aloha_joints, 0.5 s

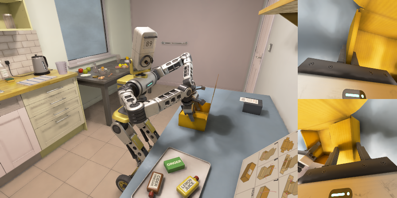R joints 96 50 -84 111 -83 71 -123, 455 -114 934, 22 40 -89, 12 -92 -38, 54. L joints 122 31 -124 119 76 -60 92, 457 111 876, 47 0 -88, 1 -100 0, 9. Torso joints 299. Base. Camera 584 -982 1434, -40 82 -42, 90 43 -2
[2.130, 0.534, -2.172, 2.083, 1.334, -1.051, 1.602, 0.08, 1.671, 0.869, -1.468, 1.929, -1.451, 1.241, -2.141, 0.49, 0.299, 0.000, 0.000, 0.000]

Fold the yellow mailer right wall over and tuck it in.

[2.128, 0.534, -2.169, 2.082, 1.335, -1.056, 1.611, 0.04, 1.696, 0.821, -1.516, 1.961, -1.571, 1.296, -2.035, 0.40, 0.298, 0.000, 0.000, 0.001]
